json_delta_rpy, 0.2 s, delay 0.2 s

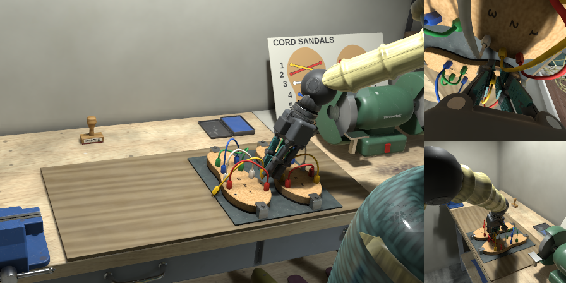R 692 -339 927, 12 41 -91, -96 27 0, 13. Camera -191 627 1652, 67 -58 -46, -62 -78 8

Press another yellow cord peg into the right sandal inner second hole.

{"arm": {"position": {"x": 0.1, "y": 0.2, "z": -3.6}, "grip": 0.00}}
